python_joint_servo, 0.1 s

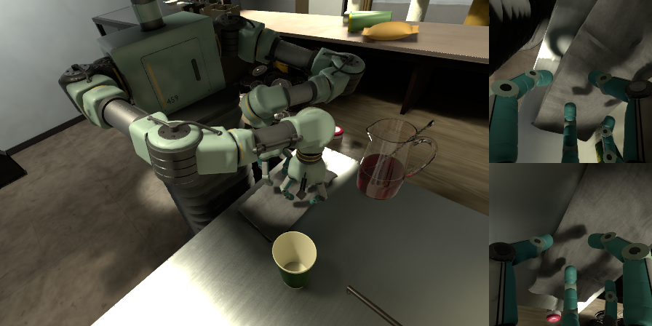R joints 85 -6 -100 73 -116 97 45, 457 116 963, -10 -1 -100, -99 -8 10, 51, tips 0 -34 146, 29 17 147, -29 17 147. L joints 71 31 -89 136 -154 120 127, 341 107 964, 10 1 -100, 42 90 5, 51, tips 0 34 147, 29 -17 146, -29 -17 147. Torso joints 464. Camera 769 -218 1519, -65 35 -68, 59 79 -15
right.servo_j([1.487, -0.109, -1.751, 1.279, -2.024, 1.686, 0.787])
right.gripper.move(0.051)
right.move_thumb(0.000, -0.034, 0.146)
right.move_index(0.029, 0.017, 0.147)
right.move_middle(-0.029, 0.017, 0.147)
left.servo_j([1.241, 0.541, -1.552, 2.367, -2.690, 2.100, 2.211])
left.gripper.move(0.051)
left.move_thumb(0.000, 0.034, 0.147)
left.move_index(0.029, -0.017, 0.146)
left.move_middle(-0.029, -0.017, 0.147)
torso.move(0.464)

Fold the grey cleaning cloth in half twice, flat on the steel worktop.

right.servo_j([1.442, -0.087, -1.768, 1.257, -2.032, 1.657, 0.766])
right.gripper.move(0.052)
right.move_index(0.029, 0.017, 0.146)
right.move_middle(-0.030, 0.017, 0.147)
left.servo_j([1.229, 0.516, -1.641, 2.337, -2.727, 2.013, 2.270])
left.gripper.move(0.052)
left.move_index(0.030, -0.017, 0.146)
